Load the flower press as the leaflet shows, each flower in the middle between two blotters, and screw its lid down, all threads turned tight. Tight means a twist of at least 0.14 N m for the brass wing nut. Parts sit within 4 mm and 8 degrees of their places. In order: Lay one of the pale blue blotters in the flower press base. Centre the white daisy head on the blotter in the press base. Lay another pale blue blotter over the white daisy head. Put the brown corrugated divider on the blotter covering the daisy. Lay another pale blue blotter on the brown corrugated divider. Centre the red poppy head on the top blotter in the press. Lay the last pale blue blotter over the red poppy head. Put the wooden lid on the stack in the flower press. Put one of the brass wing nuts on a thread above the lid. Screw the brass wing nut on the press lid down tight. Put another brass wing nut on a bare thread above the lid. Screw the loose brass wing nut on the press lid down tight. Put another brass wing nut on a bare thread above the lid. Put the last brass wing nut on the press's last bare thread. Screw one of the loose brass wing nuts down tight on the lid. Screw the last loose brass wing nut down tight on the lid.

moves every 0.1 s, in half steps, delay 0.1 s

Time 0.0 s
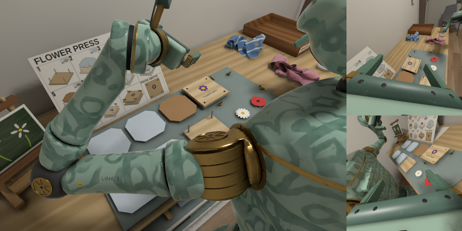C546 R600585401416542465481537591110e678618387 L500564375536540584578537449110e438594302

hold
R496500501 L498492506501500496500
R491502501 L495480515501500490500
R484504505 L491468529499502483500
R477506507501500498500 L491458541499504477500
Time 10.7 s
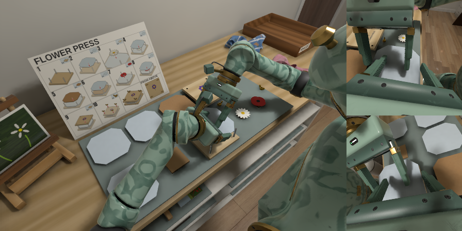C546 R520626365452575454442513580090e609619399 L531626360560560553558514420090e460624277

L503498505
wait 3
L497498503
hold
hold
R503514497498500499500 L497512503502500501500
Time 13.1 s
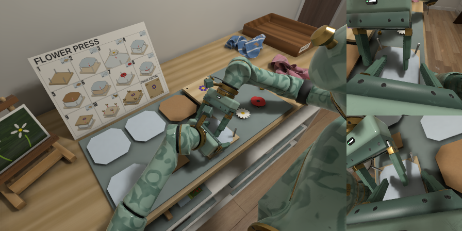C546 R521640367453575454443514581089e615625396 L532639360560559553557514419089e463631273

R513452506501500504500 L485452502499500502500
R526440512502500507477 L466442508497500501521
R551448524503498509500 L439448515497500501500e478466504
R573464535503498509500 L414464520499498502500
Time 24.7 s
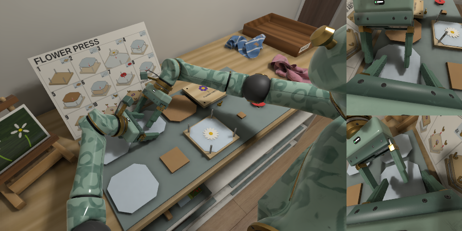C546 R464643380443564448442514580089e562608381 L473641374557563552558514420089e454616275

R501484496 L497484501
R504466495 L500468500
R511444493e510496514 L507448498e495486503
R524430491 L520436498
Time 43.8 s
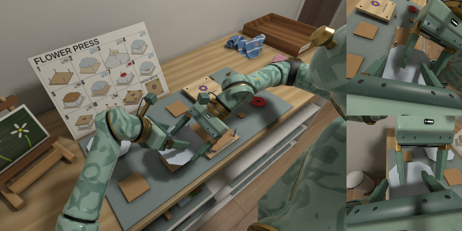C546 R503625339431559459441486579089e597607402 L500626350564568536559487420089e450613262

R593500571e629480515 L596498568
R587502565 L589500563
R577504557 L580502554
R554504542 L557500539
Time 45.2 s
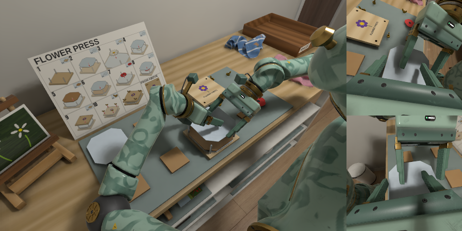C546 R528627358431559459441486579089e635602403 L526626369564567537559487420089e461616289

R497538501 L501540498
R500546500 L501550496
R500540500 L501542496
R499526502 L501530496
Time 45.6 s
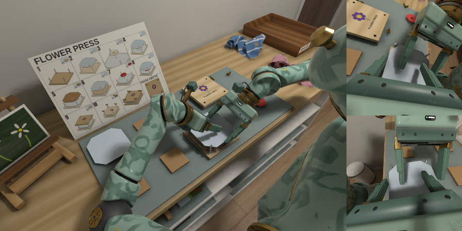C546 R528635358431559459441486580089e635605402 L525634369565567536559487420089e462620287

R499512502
R499504502 L501506498
hold
hold
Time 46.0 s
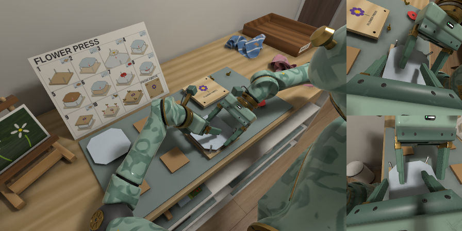C546 R528638358431559459441486580089e636607402 L525637369564567537559487420089e462622286

R503498497 L497502501
R507496492 L494500505
R506482494 L494486505
R508466502 L491472501497500501500
R524452518499500496500 L473458498496500505500
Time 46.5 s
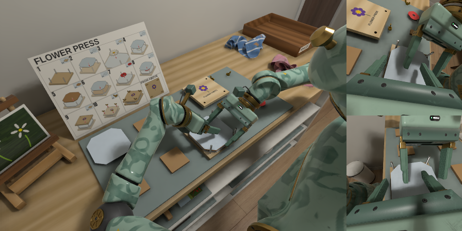C546 R529636357431559459441486580089e636606402 L524636370565567536559486420089e462621287

R543448536500500492486 L450452493493502508521
R564462556499500491500 L424460489493502510500e475454492
R579480569499500491500 L405476487493502510500
R585494577499498491500 L397488487493502508500
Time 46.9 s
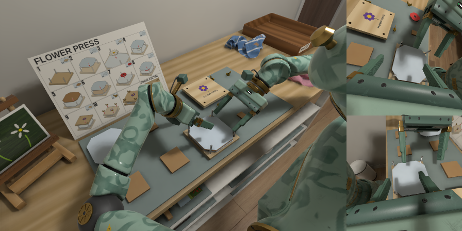C546 R537627365433562459441489580075e645598401 L514627369561572533559486420110e458612287

R587500577499498491500 L395496486493502508500
R587502577499500491500 L393500488493502510500
R587504577499500491500 L393500488493502510500
R586506579499498491500 L393498486493502510500
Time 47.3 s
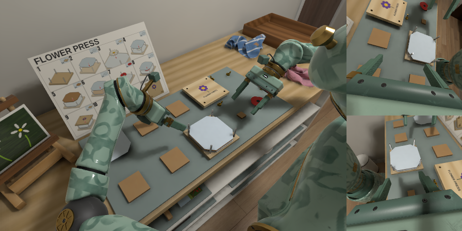C546 R555627381437566459440493580075e662591393 L492626366557577528558486420110e452604282

R585512579500498492500 L393500486493502510500
R575526569501500490500 L393500486492500512500
R563540555499500489500 L395498486494500513500
R540542533 L395498486495502511500
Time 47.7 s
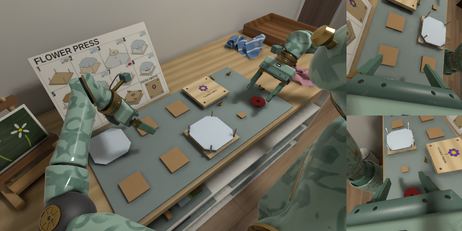C546 R572630397441570458440497580075e669586387 L469626364552582523558486420110e450595281

R519534514499500496500 L395500486493502510500
R505518504501500496500 L405500487493502510500
L421498490493502508500
L445498494496500507500
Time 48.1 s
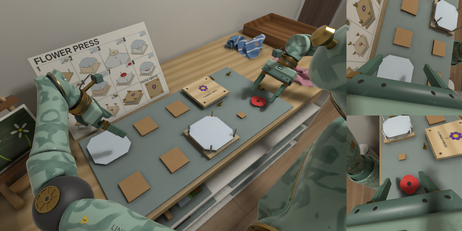C546 R578637402444571458439500580075e670587387 L447626361547586519558486420110e451587285

L468500496
R501500498 L484502497
L496500501
hold
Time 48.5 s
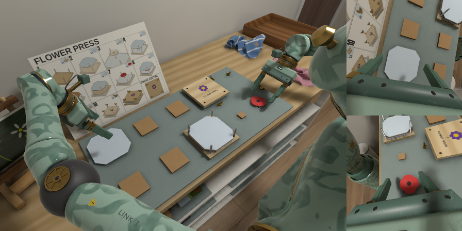C546 R578637402444572458439499580075e670587387 L439626360544588517558486420110e453583290

hold
hold
R500514506
R498528514
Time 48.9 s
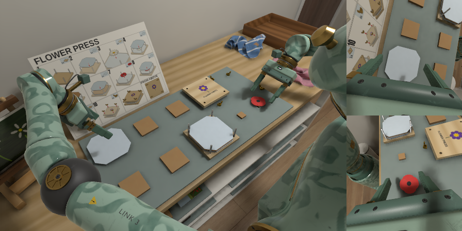C546 R578637402444572458439500580075e670587387 L439626361544588517559486420110e453583290

R498534512
R501530504
R501518498
R501506498 L501498498
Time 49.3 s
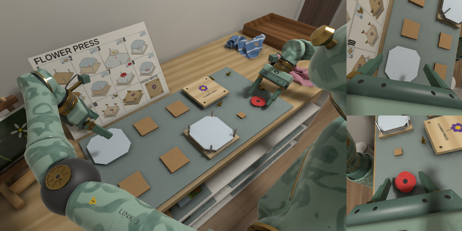C546 R577643404444572458439500580075e668589388 L439626361544588517559486420110e453583290

hold
R500500500500500500497
R500498500500500500496
hold
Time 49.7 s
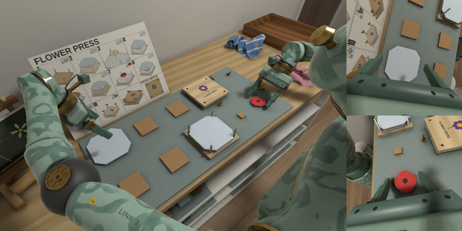C546 R577644404445572458439500580072e668590388 L439626361544588517559486420110e453583290

R501498498500500500497
hold
R501500498500500500497
hold
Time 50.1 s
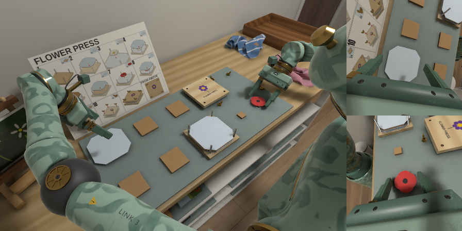C546 R577644404445572458439500579068e668590388 L439626361544588517559486420110e453583290

R500498500500500500497
hold
R500498500500500500497
hold
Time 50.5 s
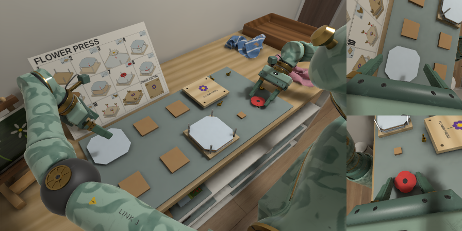C546 R577644404445572458439500579062e668590388 L439626361544588517559486420110e453583290

R501500498500500500497
hold
R503500499500500500497
hold
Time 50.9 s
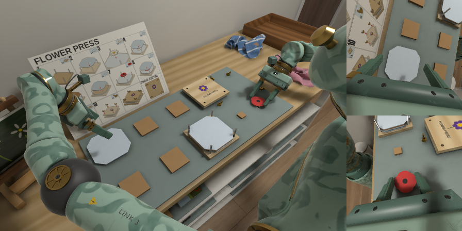C546 R577644404445572458439500579056e668590388 L439626361544588517559486420110e453583290

hold
R500496500500500500496
R500484500500500500509
R499468497
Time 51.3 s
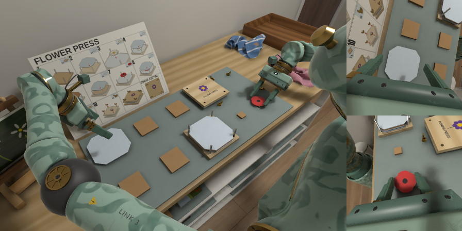C546 R577644404445572458439500580055e668590388 L439626361544588517559486420110e453583290

R494448492
R486436485
R465440470
R443454453
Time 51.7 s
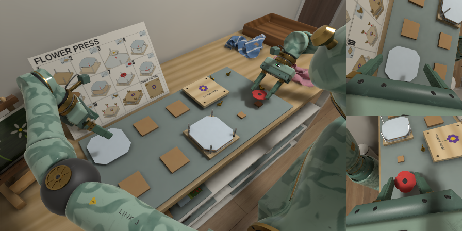C546 R575633402445572458440500580055e668588388 L439626361544588517559486420110e453583290

R428474442e465508527
R421488436e457512531
R418494435e450518535
R418500435
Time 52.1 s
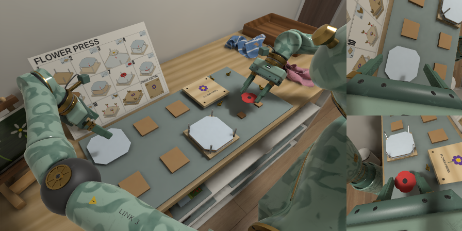C546 R559628390445572458439500579055e662590393 L439626360544588517559486420110e454583290

R418500435500502500500
R418498433
R418500433
R418500435
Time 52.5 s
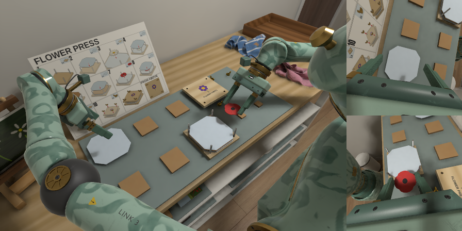C546 R542628376445572458440500580055e647595401 L439626361544588517559486420110e453583290

R426502441
R438504449
R457506464
R475506480
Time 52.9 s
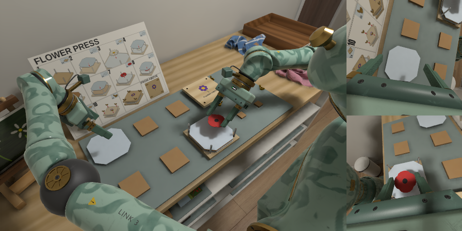C546 R527628364445572458439500580055e629599405 L439626361544588517559486420110e453583290

R488504492
hold
hold
R503498499
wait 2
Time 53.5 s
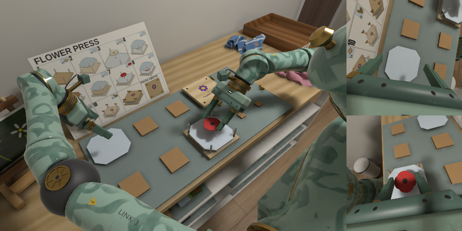C546 R525629362445572458440500580055e624600406 L439626361544588517559486420110e453583290

hold
R500510500
R500524500
R500536500
R503542499
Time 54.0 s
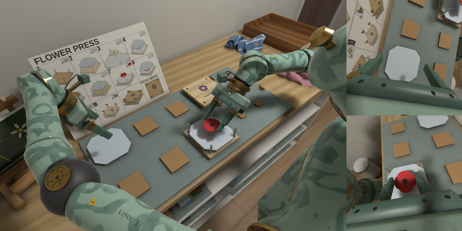C546 R525632362445572458440500580055e625601405 L439626361544588517559486420110e453583290

R503536499
R500524500
R500512500
hold
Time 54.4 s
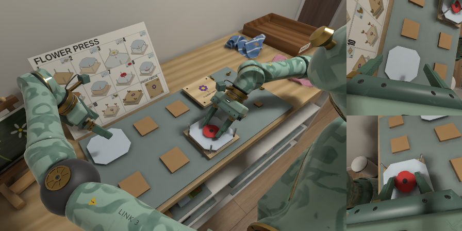C546 R525639362445572458440500580055e625605404 L439626361544588517559486420110e453583290

hold
R501500498500500500514
hold
hold
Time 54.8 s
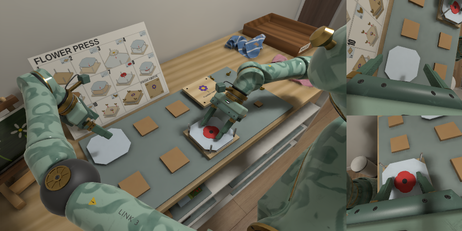C546 R525640362445572458440500580070e625605404 L439626361544588517559486420110e453583290

hold
R500496500
R500486500
R494470498
R476454495501500504500e475478507
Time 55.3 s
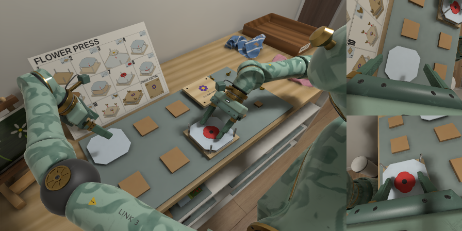C546 R524638362445572458440500580069e625605404 L439626361544588517559486420110e453583290

R452446492500500508540
R423454486500500508540
R403470482500500508523
R390482483499500510500
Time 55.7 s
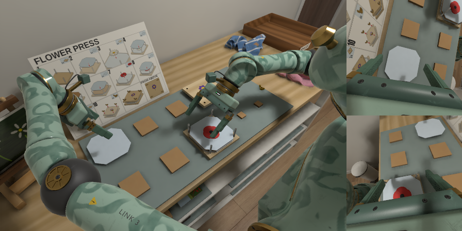C546 R512628360441569458440498580110e615601406 L439626361544588517559486420110e453583290

R390490483499500510500
R390494483501500511500
R388496482501500511500 L501500498
R388496482501500509500
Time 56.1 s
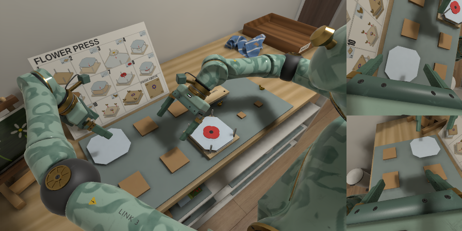C546 R488626356437565457439494579110e594603402 L439626361544588517559486420110e453583290

R390496483500500508500
R394496484499500510500
R398496483499500510500
R402498484501502509500 L503500499
